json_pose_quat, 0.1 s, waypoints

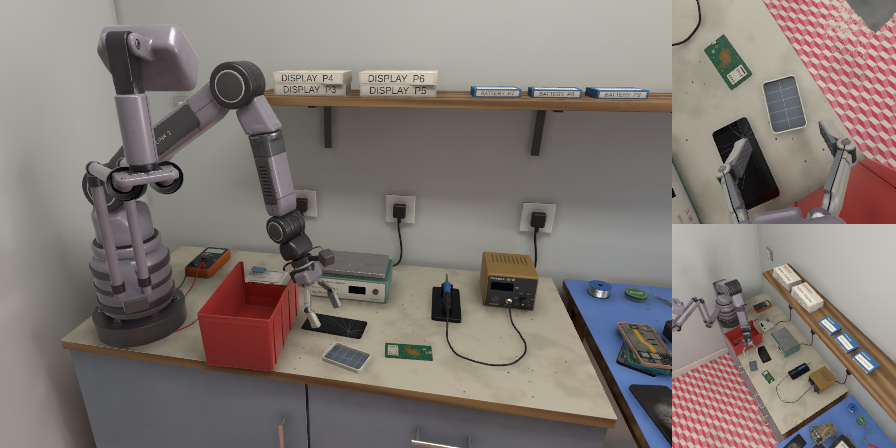R 307 -342 857, 21 -41 -89, -89 -46 0, 72. Camera -104 -1027 1373, 50 78 -37, 84 -54 -1
{"arm": {"position": [0.307, -0.342, 0.857], "rotation": [0.123, 0.832, -0.503, 0.201], "gripper": 0.072}}

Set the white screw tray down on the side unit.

{"done": true}
